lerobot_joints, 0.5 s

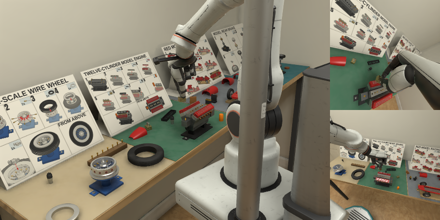R joints 10 -9 132 -53 28 41, 535 -144 181, 0 -18 -98, 91 -41 8, 0, tips 22 55 175, 23 77 176, 9 64 90, -14 61 80, -31 59 72. Torso joints 527. Base. Camera -468 675 641, 75 -54 -38, -60 -80 -5
{"j1.pos": 10.1, "j2.pos": -8.7, "j3.pos": 131.9, "j4.pos": -52.7, "j5.pos": 28.0, "j6.pos": 41.3, "grip.pos": 0, "thumb_x.pos": 21.7, "thumb_y.pos": 55.2, "thumb_z.pos": 174.8, "index_x.pos": 23.3, "index_y.pos": 77.2, "index_z.pos": 176.5, "middle_x.pos": 9.3, "middle_y.pos": 63.6, "middle_z.pos": 89.8, "ring_x.pos": -14.1, "ring_y.pos": 60.8, "ring_z.pos": 79.7, "little_x.pos": -31.0, "little_y.pos": 59.4, "little_z.pos": 72.1, "t1.pos": 527.0, "forward.pos": 0.0, "left.pos": 0.0, "turn_left.pos": 0.0}

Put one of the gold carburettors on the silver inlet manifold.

{"j1.pos": 20.9, "j2.pos": -11.0, "j3.pos": 133.6, "j4.pos": -15.0, "j5.pos": 15.9, "j6.pos": -6.1, "grip.pos": 0, "thumb_x.pos": 22.9, "thumb_y.pos": 64.1, "thumb_z.pos": 171.5, "index_x.pos": 24.6, "index_y.pos": 68.3, "index_z.pos": 173.3, "middle_x.pos": 9.2, "middle_y.pos": 63.5, "middle_z.pos": 89.6, "ring_x.pos": -14.3, "ring_y.pos": 61.1, "ring_z.pos": 79.6, "little_x.pos": -30.4, "little_y.pos": 59.3, "little_z.pos": 72.0, "t1.pos": 527.0, "forward.pos": -0.1, "left.pos": 0.1, "turn_left.pos": 0.0}
